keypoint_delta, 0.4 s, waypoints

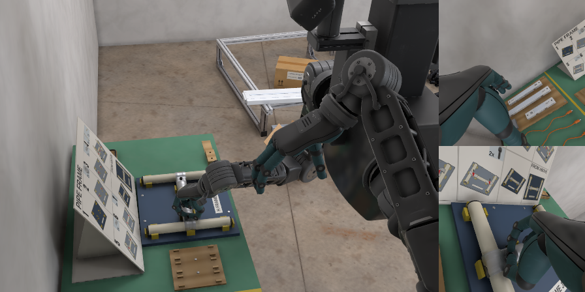R -67 1050 1118, 0 100 -1, -79 1 61, 0, tips 18 36 106, 24 54 108, 6 45 65, -10 42 57. L 137 552 695, 0 100 0, 99 0 17, 96, tips 15 12 123, 21 -106 124, 4 -106 125, -13 -107 122. Base. Camera 1848, 1 58 82, 100 -2 0

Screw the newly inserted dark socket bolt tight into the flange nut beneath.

R503502498490500495507500509t501511495i497490494m500500499r500500500 L500500500 B500500500
